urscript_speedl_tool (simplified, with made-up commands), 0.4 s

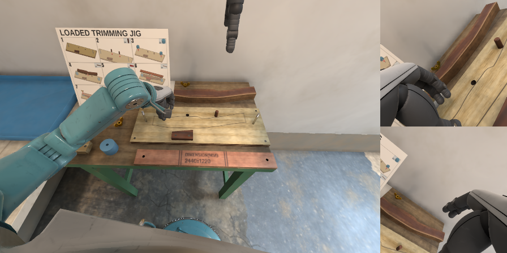R 84 133 333, 0 100 0, 17 0 99, 96, tips 15 -12 123, 24 105 124, 6 106 125. L -84 396 346, 2 100 5, -28 5 -96, 38, tips 15 -21 124, 24 -73 125, 6 -73 125. Base. Camera 488, 0 82 58, 100 0 0

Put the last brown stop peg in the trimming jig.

right: speedl(in_tool([0.000, 0.000, 0.000, 0.00, 0.00, 0.00]), a=5)
right: rq_move(0)
right: set_thumb([0.000, 0.000, 0.000])
right: set_index([0.000, 0.000, 0.000])
right: set_middle([0.000, 0.000, 0.000])
left: speedl(in_tool([-0.197, 0.116, -0.009, -0.03, 0.00, 0.00]), a=5)
left: rq_move(153)
left: set_thumb([0.000, 0.000, 0.000])
left: set_index([0.000, 0.000, 0.000])
left: set_middle([0.000, 0.000, 0.000])
set_base([0.000, 0.000, 0.000])
